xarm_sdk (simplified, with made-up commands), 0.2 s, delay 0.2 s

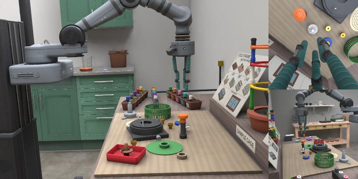R 678 11 222, 0 0 -100, -100 1 0, 29. Base. Camera 514 -1223 439, -4 98 -18, 100 4 -4
arm.set_servo_cartesian([677.8, 11.1, 222.0, -179.9, 0.2, -90.8])
arm.set_gripper_position(194)
base.move(0.0, 0.0, 0.0)

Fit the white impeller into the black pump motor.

arm.set_servo_cartesian([678.1, 10.9, 176.6, -179.8, 0.1, -90.8])
base.move(0.0, -0.1, 0.0)
